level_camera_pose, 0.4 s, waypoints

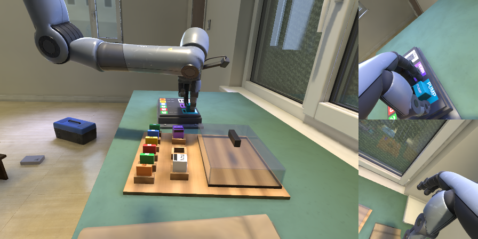R 63 -314 253, 0 100 0, 99 0 -13, 96, tips 17 -13 122, 29 106 124, 6 107 125, -18 107 121. L 50 205 680, 3 100 0, 11 0 -99, 41, tips 17 -18 123, 26 -75 125, 6 -75 125, -13 -40 66. Camera 1054, 2 36 93, 100 -5 0
R516422313500600500599500487096t500500500i500500500m500500500r500500500 L513551420503600500511500401041t500500500i500500500m500500500r500500500

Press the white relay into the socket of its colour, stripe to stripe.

L512546418503600500510500400040t500499501
